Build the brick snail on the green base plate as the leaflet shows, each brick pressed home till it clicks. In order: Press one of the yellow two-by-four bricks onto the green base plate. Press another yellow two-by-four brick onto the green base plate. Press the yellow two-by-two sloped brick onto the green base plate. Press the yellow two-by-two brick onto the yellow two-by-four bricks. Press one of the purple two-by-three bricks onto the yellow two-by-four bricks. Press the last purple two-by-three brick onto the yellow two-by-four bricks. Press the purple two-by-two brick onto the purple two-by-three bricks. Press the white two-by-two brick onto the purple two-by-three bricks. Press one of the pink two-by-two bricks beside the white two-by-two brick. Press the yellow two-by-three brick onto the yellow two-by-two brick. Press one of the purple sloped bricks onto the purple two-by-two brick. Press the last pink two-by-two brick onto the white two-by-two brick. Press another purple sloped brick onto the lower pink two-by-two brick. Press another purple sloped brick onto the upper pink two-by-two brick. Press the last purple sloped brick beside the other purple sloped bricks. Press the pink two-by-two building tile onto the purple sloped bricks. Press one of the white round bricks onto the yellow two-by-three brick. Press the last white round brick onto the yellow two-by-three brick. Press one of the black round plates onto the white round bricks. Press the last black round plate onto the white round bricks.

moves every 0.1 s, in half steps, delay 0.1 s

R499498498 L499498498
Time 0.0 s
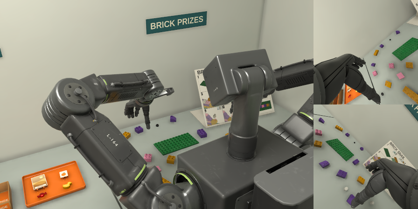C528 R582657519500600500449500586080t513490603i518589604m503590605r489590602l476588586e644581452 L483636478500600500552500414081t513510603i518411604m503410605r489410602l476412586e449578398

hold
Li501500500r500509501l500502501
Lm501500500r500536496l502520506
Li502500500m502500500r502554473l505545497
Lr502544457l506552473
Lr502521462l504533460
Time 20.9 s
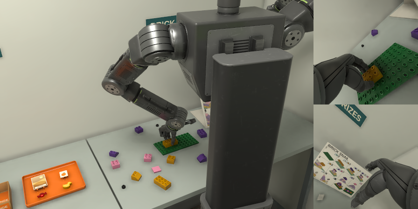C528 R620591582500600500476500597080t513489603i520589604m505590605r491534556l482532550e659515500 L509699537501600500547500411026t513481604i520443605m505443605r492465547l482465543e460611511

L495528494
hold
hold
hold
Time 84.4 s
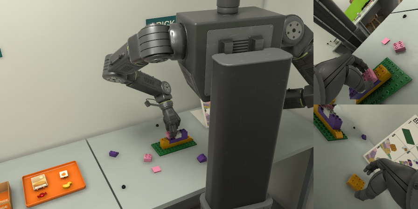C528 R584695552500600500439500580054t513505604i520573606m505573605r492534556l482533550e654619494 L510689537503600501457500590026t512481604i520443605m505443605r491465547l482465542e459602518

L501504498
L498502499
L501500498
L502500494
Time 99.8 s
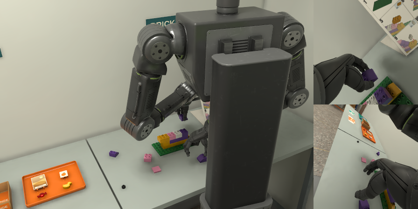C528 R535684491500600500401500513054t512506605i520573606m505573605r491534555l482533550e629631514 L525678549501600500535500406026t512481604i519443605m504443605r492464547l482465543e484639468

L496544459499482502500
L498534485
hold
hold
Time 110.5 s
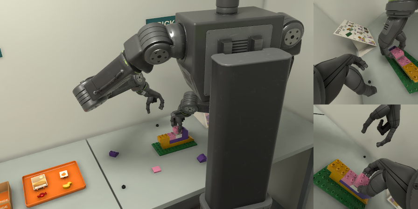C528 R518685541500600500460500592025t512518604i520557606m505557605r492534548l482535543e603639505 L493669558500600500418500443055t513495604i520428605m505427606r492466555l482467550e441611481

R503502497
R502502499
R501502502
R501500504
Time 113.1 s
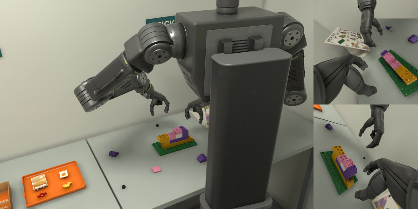C528 R541674544500600501423499564054t512505605i520572606m505573605r492534552l482533547e630630516 L500670551499600500409499459055t513495604i520428605m505427606r492466555l482467550e441612482

R635478459493426488500t500501500r500500502l500500501 L596478403500582500500
R634486456493426488500l500500501 L596466401500584500500
R634496456495426488500r500500502l500500501 L598462402499584498500
R632514456496426493500l500500501 L598474402498584499500e532504560
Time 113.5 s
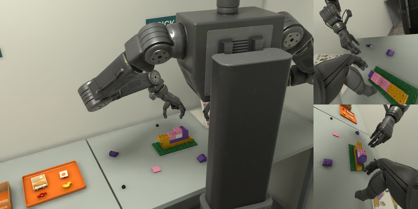C528 R563671537507600500404507526054t512506604i520573606m505573605r492534554l482533548e652610522 L516666536499600501400499504055t513495604i520428605m505427606r492466555l482467550e444613485

R630534457497426497500l500500502 L598494402498584499500e539496580
R622558461496426505500 L590530408498584501500e550494592
R610578466497428510500 L581564418498584499500e566500593
R591588475496434513500 L564594432498584499500e582512581
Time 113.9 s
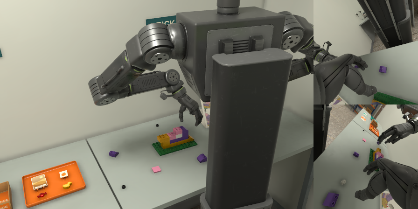C528 R584677530508600502402508484054t512506604i520573606m505573605r492534556l482533550e664593522 L532667521499600500413499549055t513495604i520428605m505427606r492466555l482467550e449614496

R570588481496444513500 L552610445498582499500e595522566
R545578488497464510500 L540610456500576500500e598522556
R526564491498480506500 L532602464500568500500e595520545
R512540493 L523584471500554500500e580518532
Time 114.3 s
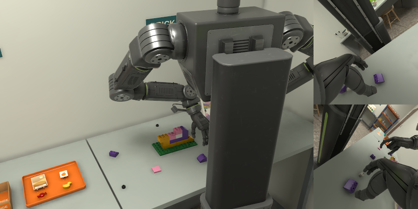C528 R595691528500600501410500456054t512506604i520573606m505573605r492534556l482533550e663593523 L541684512499600500444500583055t513495604i520428605m505427606r492466555l482467550e463617508

R503520497 L515566479500540500500
L508540488500524500500
hold
hold
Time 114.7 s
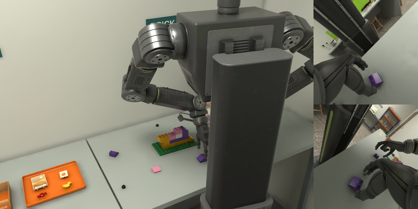C528 R596695528500600501411500454054t512506604i520573606m505573605r492534556l482533550e662596523 L544695509499600499464500593055t513495604i520428605m505427606r492466555l482467550e475619512

hold
L499500498
hold
hold
hold
R497498497 L496500499
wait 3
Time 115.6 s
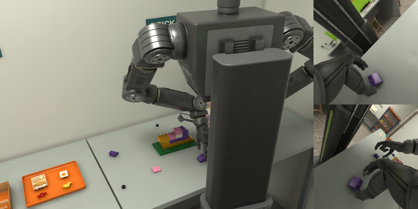C528 R596695527500600501411500454054t512506604i520573606m505573605r492534556l482533550e662596523 L543695509499600499464500593055t513495604i520428605m505427606r492466555l482467550e476620512

hold
L499512498502500499500t500494500i500505500m500505500
L501524498
L501534498i500505500m500505500
L501534498t500495500i500505500m500505500
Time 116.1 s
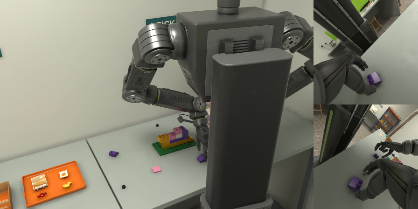C528 R596695528500600501411500454054t512506604i520573606m505573605r492534556l482533550e662596523 L543697509500600500464500593048t513491604i520431605m505430606r492466555l482467550e476620511

L501530498t500496500i500505500m500505500
L499522498t500496500i500505500m500506500
L499514498t500496500i500505500m500506500
Lt500496500i500505500m500506500
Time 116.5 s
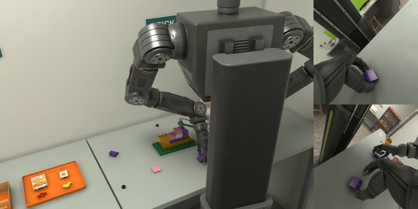C528 R596695528500600501411500454054t512506604i520573606m505573605r492534556l482533550e662596523 L544702509500600500464500593037t513486604i519437605m505436606r492466555l482467550e478622510

Lt500496500i500505500m500506500
Lt500496500i500505500m500506500
Lt500501500i500503500m500501499
Lt501488498i500505499m500506498r500500499l500500499
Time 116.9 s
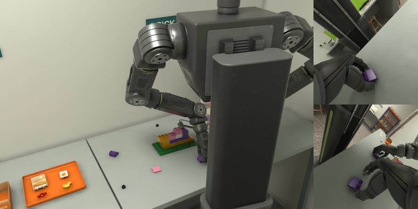C528 R596695527500600501411500454054t512506604i520573606m505573605r492534556l482533550e662596523 L544703509500600500464500593029t513484605i520442606m505443606r492466555l482467550e479622510

Lt502476493i499509497m499510495r500500497l500500498
L499496498t503467488i498514495m499515494
L496476499t503469489l501500498
L491454503i498516495m500516494r500500498l501499498
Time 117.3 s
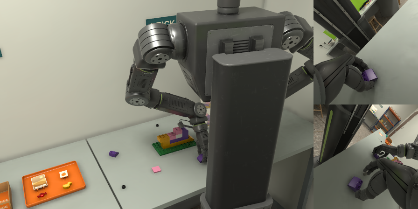C528 R596695528500600501411500454054t512506604i520573606m505573605r492534556l482533550e662596523 L544702509500600501464499593026t513481604i519443605m505443605r492466552l482467548e478622510

L477432514502498501500t502470489i499516495r499500498e458458527
L460420528503498503500r499500498l500500498e447440538
L437426544504496501500e436434533
L419438555504496499500i498515495r500500498l500500498e429438521
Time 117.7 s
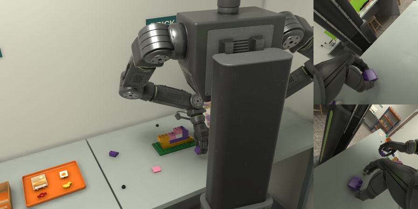C528 R596695527500600501411500454054t512506604i520573606m505573605r492534556l482533550e662596523 L540692512499600502464498593026t513481604i520443605m506443606r491466551l482466546e473617513

L404446557503496497500e423432513
L399446553501496496500e422430504
L401444552499496496500t503469488m498516493r500499498l500499498e429432500
L407450552497496497500e444434504
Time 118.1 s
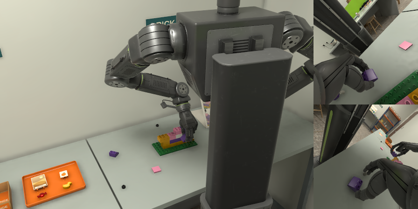C528 R596695528500600501411500454054t512506604i520573606m505573605r492534556l482533550e662596523 L525683522501600504461497592026t513481604i520443605m506443606r492466549l482466544e460606516

L428468560494498500500e474446517
L447492566e503458530
L468512559495498503500e522480530
L480522546
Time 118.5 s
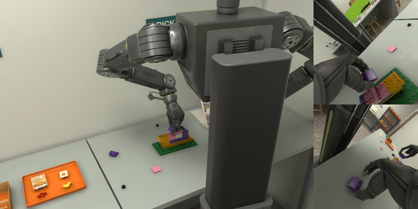C528 R596695527500600501411500454054t512506604i520573606m505573605r492534556l482533550e662596523 L512678533501600501460500592026t513481604i520443605m505443606r492465547l482465543e455596519

L488518526
hold
R497498497
hold
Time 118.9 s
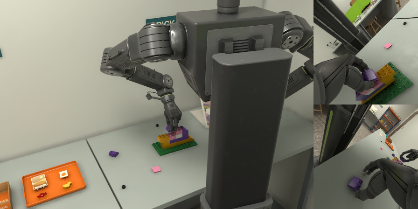C528 R596695527500600501411500454054t512506604i520573606m505573605r492534556l482533550e662596523 L511681536501600500459500591026t513481604i520443605m505443606r492465547l482465543e457596520

hold
L501500498
L501504498502502501500
L499512502503502497500
L499518502503504497500
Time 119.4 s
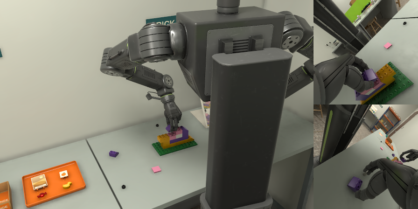C528 R596695528500600501411500454054t512506604i520573606m505573605r492534556l482533550e661596523 L511681536501600501460500592026t513481604i520443605m505443606r492465547l482465543e457596520

L499522502503502497500
L502520501
L504514501
L504510499
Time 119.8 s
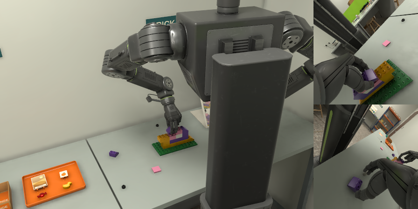C528 R596695528500600501411500454054t512506604i520573606m505573605r492534556l482533550e661596523 L511685537502600502461499592026t513481604i520443605m505443606r492465547l482465543e459599520

L503506497
L501506496
L500504500
L500502500
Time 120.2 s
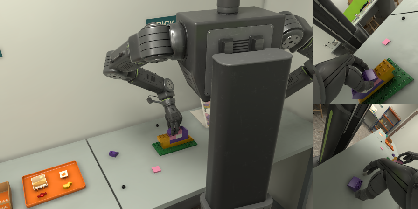C528 R596695528500600501411500454054t512506604i520573606m505573605r492534556l482533550e661596523 L512686537502600502461499592026t513481604i520443605m505443606r492465547l482465543e460599520

L501500496
hold
L500500492
L499502496
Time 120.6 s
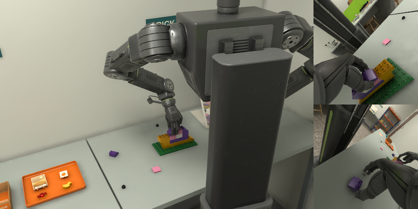C528 R596695528500600501411500454054t512506604i520573606m505573605r492534556l482533550e661596523 L512686537502600502461499592026t513481604i520443605m505443606r492465547l482465543e460600520

L498502499
L498506501
L494516498
L495520496
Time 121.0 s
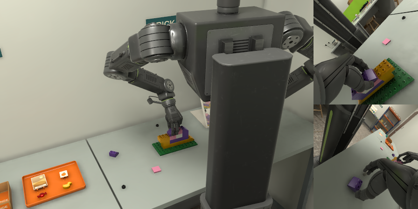C528 R596695527500600501411500454054t512506604i520573606m505573605r492534556l482533550e661596523 L512687537502600502461499592026t513481604i520443605m505443606r492465547l482465543e460600520

hold
hold
hold
L494508498t502476493i499511497m500512496r500499500
L494504498t501492498i500504499m500504499
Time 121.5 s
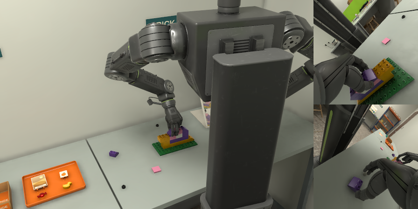C528 R596695527500600501411500454054t512506604i520573606m505573605r492534556l482533550e661596523 L512688537502600502461499592026t512482604i519443605m505443605r492465547l482465543e460601520

L494502498t500501500i500499500m500499500r500501500
L495496496t500501500i500499500m500499500r500501500
L495476496t500502500i500498500m500499500
L495448496t500502500i500498500m500498500e477466506
L491414495500494500500t500505500i500495500m500494500r500500501l500500501e458446500
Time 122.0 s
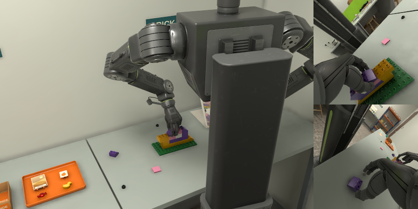C528 R596695528500600501411500454054t512506604i520573606m505573605r492534556l482533550e661596523 L511687537502600502461499592030t512484604i520441605m505441605r492465547l482465543e459600519

L479394492500488500500t500508500i500489500m500489500l501502502e442434491
L456394485500480500500t501510500i500488500m500488500r500501505l500501504
L430408477502474501500t501506500r500501504
L400446470504468501500m501496500l500500502
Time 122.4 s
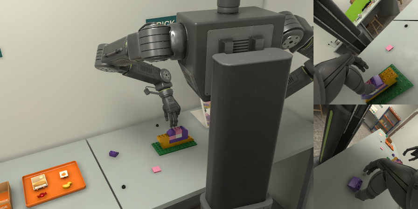C528 R596695528500600501411500454054t512506604i520573606m505573605r492534556l482533550e661596523 L507670536502600503454498589051t512493604i520430605m505430606r492466550l482467546e447588515

L383482467503464503500r500500502l500500501
L374516469505460504500l500500501e427482407
L375536471505460506500r500500502l500500501e442488414
L376550474503458505500r500500503l501501503e456492424
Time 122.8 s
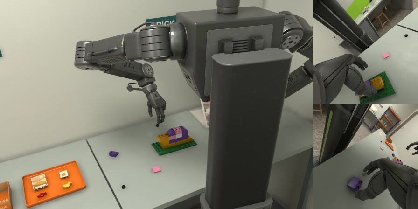C528 R596695527500600501411500454054t512506604i520573606m505573605r492534556l482533550e661596523 L491666532500600505439496580054t513494604i520427605m505428606r492466553l482467547e436584504

L380556477501458504500e467502430
L378556474499460502500l500500501e475506438
L378554474498462501500l500500501
L377552472494464498500
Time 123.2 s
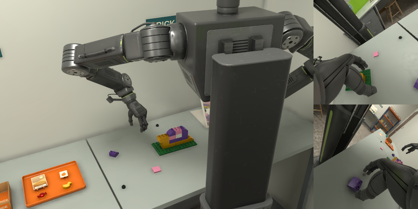C528 R596695528500600501411500454054t512506604i520573606m505573605r492534556l482533550e662596523 L469676527497600505421494561054t513494604i520427605m506428606r492466556l482467550e429584489

L383554471493466496500
L405562476495472494500
L431570479495478494500
L460568488497484497500
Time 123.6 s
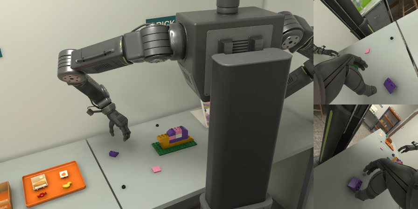C528 R596695527500600501411500454054t512506604i520573606m505573605r492534556l482533550e661596523 L450685523499600501411498545054t513494604i520427605m506428606r492466556l482468550e429589485

L481560492498490499500
L495540496
hold
L501506498502498501500
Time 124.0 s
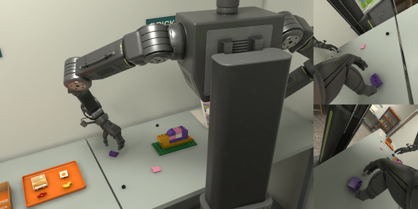C528 R596695528500600501411500454054t512506604i520573606m505573605r492534556l482533550e661596523 L446695521500600500408500540054t513494604i520427605m506428606r492466556l482468550e432595487

hold
hold
hold
hold
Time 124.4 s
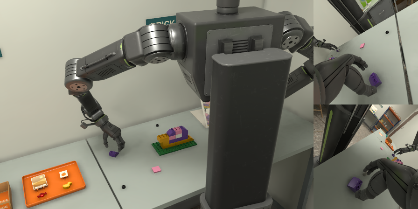C528 R596695528500600501411500454054t512506604i520573606m505573605r492534556l482533550e661596523 L446695521500600500408500539054t513494604i520427605m506428606r492466556l482468550e432595487

L502498499
hold
L502496499
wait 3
L500512500t500496500i500503500m500503500
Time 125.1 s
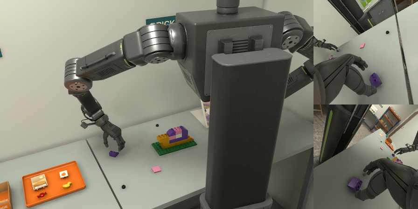C528 R596695527500600501411500454054t512506604i520573606m505573605r492534556l482533550e661596523 L447695522500600500408500539054t513494604i520427605m506428606r492466556l482468550e432595486

L500524500t500494500i500506500m500505500
L498536499m500505500
L499536502500498500500t500495500i500505500m500505499e523528521
L500532500t500496500i500505500m500505499
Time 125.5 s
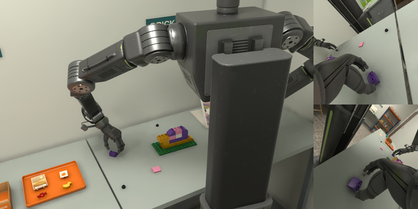C528 R596695527500600501411500454054t512506604i520573606m505573605r492534556l482533550e661596523 L446700522500600500408500539043t513489604i520433605m506433605r492466556l482468550e435599488

L500524500t500496500i500505500m500505500
L501514498t499496500i500505500m500504500
Lt499496500i500505500m500504500
Lt500496500i500504500m500505500
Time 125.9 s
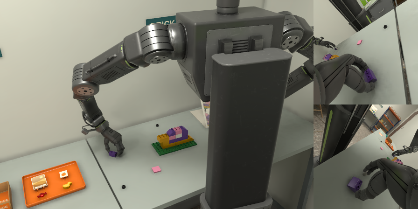C528 R596695528500600501411500454054t512506604i520573606m505573605r492534556l482533550e661596523 L446703522500600500408500538033t512484604i520439605m505438605r492466556l482468550e437601490

Lt500496500i500504500
Lt500501500i500505500m500504500
Lt501494499i500502499m500502499l500500499
Lt502482496i499507498m499507497r500500498l500500498
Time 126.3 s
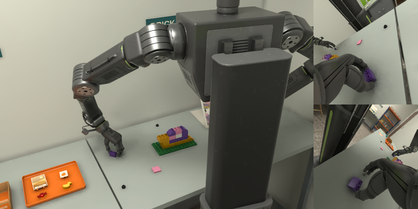C528 R596695527500600501411500454054t512506604i520573606m505573605r492534556l482533550e661596523 L446703522500600500408500538029t512484604i520443605m506442605r492466556l482468550e437601490

L501496498t503470490i499511496m499511495l501500498
L501474498500502500500t503470489i498514496m499513495r500500497l501500498
L502446499500504500500t503470489i498516496m500514495l501499498
L508412500498510499500i498516495r500500498l501500498
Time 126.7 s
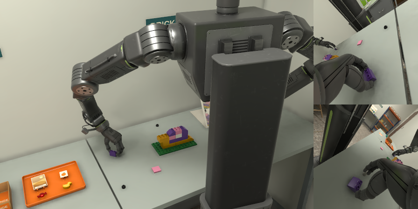C528 R596695528500600501411500454054t512506604i520573606m505573605r492534556l482533550e661596523 L446700522500600500408500539026t513480604i519442605m505442605r492466553l483467548e435598489

L520392504498516501500r500500498l500500498e460424482
L543386509498524501500m499515494r500500498l500500498
L569396514498528501500
L598420521496532499500r500500498l500500498
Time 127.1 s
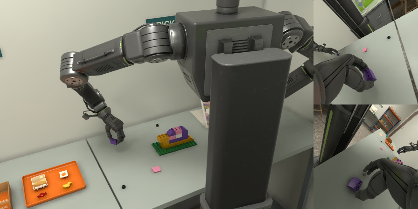C528 R596695527500600501411500454054t512506604i520573606m505573605r492534556l482533550e661596523 L450684523499600499412499547026t513481604i519442605m505442605r492466551l482467546e429589486

L617444527496536499500
L629466528496538499500e529502571
L633476529498540499500t502470489r500499498l500499499e540508583
L636484528498540499500e552514591
